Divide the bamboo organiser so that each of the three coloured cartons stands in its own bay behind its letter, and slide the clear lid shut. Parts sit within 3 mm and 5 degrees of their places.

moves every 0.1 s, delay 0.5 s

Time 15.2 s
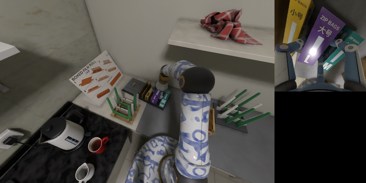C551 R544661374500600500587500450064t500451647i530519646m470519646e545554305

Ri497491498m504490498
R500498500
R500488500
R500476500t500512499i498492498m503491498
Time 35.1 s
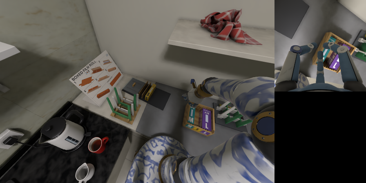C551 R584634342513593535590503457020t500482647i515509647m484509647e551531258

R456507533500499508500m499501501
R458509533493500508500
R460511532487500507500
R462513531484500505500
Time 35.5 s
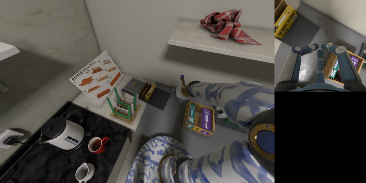C551 R567632354511584554590514459012t500485645i511506646m488507645e548530256

R464514529483501504500
R465516528482501503500
R466517528482501502500
R466518529482501501500
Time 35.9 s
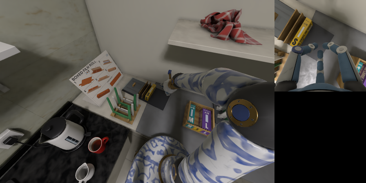C551 R548635368502587549588521458016t500484646i514508646m486508647e548533268

R467518528483501500500t500498500i502501500m498501500
R474514521487501499500
R483509513492501499500t500498500
R492503506496500500500
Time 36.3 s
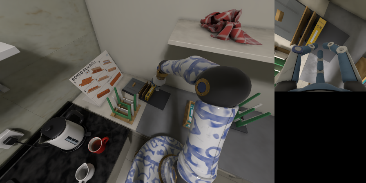C551 R533641379498597525587514452016t500484646i514508646m486508647e546542289

hold
hold
R501499500
hold
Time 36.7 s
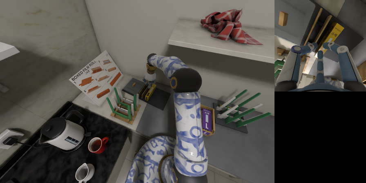C551 R520648388499600502586502449019t500482646i515509646m485509647e540559309

hold
R501509499e504502502
R501518498
R501521498
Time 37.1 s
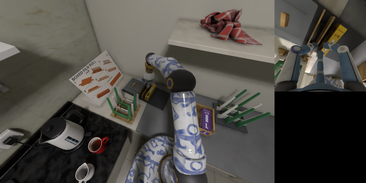C551 R519649389499600500586501449020t500482646i516509647m485509647e538563313

R500519499
R500517499
R500513500
R500507500
hold
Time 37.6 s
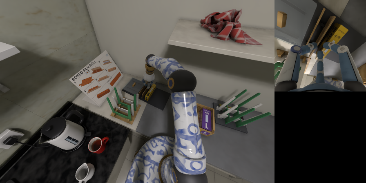C551 R519653389499600500586501449020t500482646i516509647m485509647e539564314

hold
Rt500503500i498499500m502499500
Rt500505500i496498500m504498500
Ri496498500
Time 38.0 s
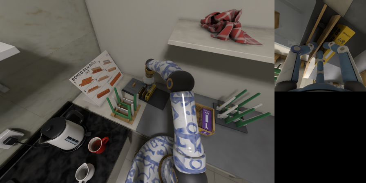C551 R519660388499600500586501449020t500482646i516509647m485509647e539566315

Rt500505500i496498500m504497500
Rt500505500i496498500m504497500
Rt500503500i496497500m504497500
Rt500499500i500499500m505497500
Rm506496499
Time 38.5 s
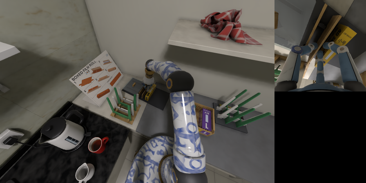C551 R519661388499600500586501449016t500484647i514508647m486508647e539567315

Rm506496499
Rt500506498i495497498m504497497
Rt500510496i490495495m506495495
Rt500512494i487493493m509493492
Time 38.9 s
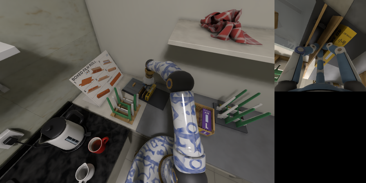C551 R519661388499600500586501449008t500488647i510507647m490506647e539567315

Rt500511495i490493494
Rt500510495i492494495
Rm508493494
hold
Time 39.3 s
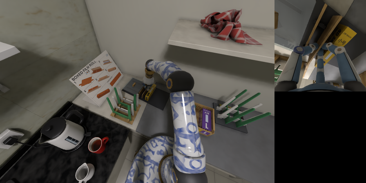C551 R519661388499600500586501449006t500486647i510506647m494504647e539567315

hold
R500488500
R500474500
R500463499i493493495m507492494
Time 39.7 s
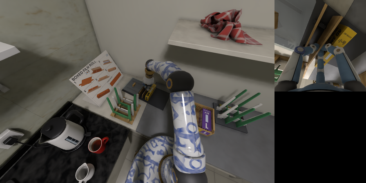C551 R519661388499600500586501449002t500488647i507505646m495505646e539567315

R502459498i491494494
R512467490
R524480481500499500500
R534491472
R540498466500498500500
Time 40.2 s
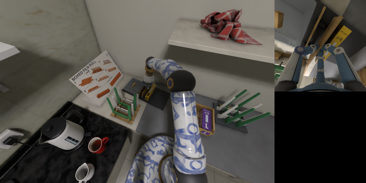C551 R519654388499600500586501449002t500488647i507505646m495505646e539565314

R543501464e523476472
R544501464499498501500
R544501465499498501500
R543501465m507493495
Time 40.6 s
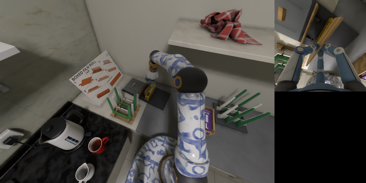C551 R526642383499600501587501450002t500488647i506505645m494504646e542557307

R543499464500499500500
R543496465
R544493466499499500500
R544492467499499500500
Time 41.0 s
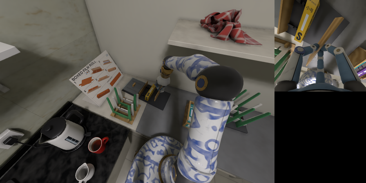C551 R544642368498600501588502453002t500488647i506505645m494504646e551546295

R545490467499498500500
R545489468m506493496
R545491469
R545493469500499500500
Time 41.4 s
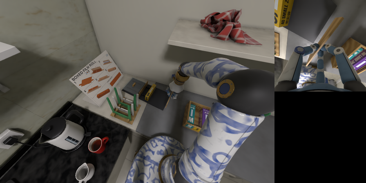C551 R563642354497600502589503454002t500488647i506505645m494504646e556539283

R544498470500498500500
R541503472
R532505479
R520504486
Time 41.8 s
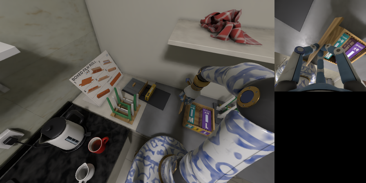C551 R582638340497600502590504456002t500488647i506505645m494504646e559536273

R509502494
hold
hold
hold
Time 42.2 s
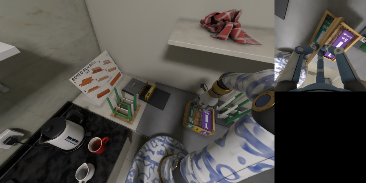C551 R600637328496600502590504457002t500488647i506505645m494505646e562535268

R500503499500496501500
R500508499501494501500
R500510500501496501500
R500509501
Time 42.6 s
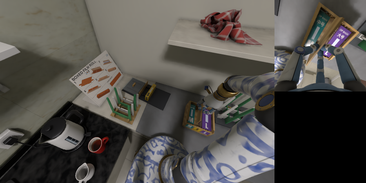C551 R604638326497600502590504457002t500488647i506505645m494505646e564535268

R500506502
R501504503
R501503502
R501504501
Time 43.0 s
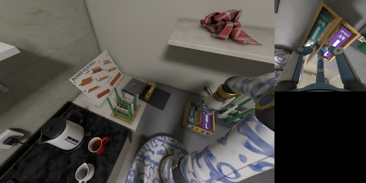C551 R603641326496600502592505462002t500488647i506505645m494504646e564535268

R500506500
R500508499
R499509499
R500509499
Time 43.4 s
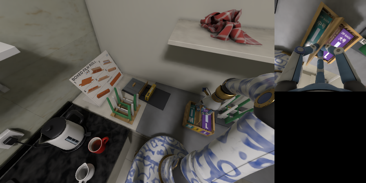C551 R604643327495600502593505463002t500488647i506505645m494504646e566536270

R500506500500499500500
R500502500
hold
Rt499511495i491493494
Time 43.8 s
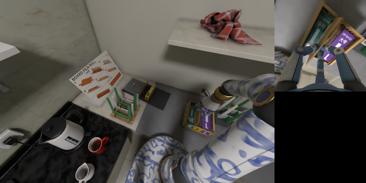C551 R604646327495600502593505462002t500488647i506505645m494504646e567537271

R500501500
R500508500
R500516500
R500519500
R500517500
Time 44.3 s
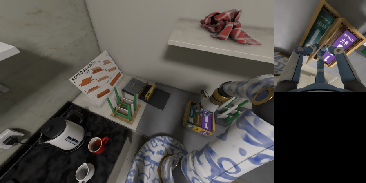C551 R604648327495600502593505463002t500488647i506505645m494504646e568537272

R499510500
R499503500
hold
hold
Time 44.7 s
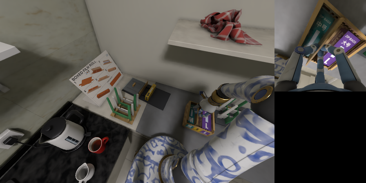C551 R604653327495600502593505463002t500489647i506505645m494505646e569538274

R500498500t499505497i495496497m503497498
R500495500t500499500i499500500m501500500
R500489500i501500500m499500500
R499483501
R495473504502501499500t500500499i501500499m499500499
R488466508505501497500t500499499i501500499m499500499
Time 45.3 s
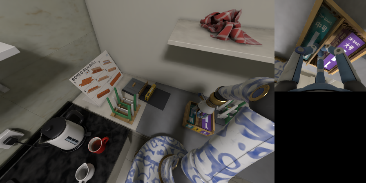C551 R604656327495600502593505463002t500489647i506506645m494505646e571540276

R476470515509501494500t500493500i507503500m492504500
R467478522513502492500i507503501m492504500
R462485526517502492500i507502501
R461487526518502493500t500499500i504501501
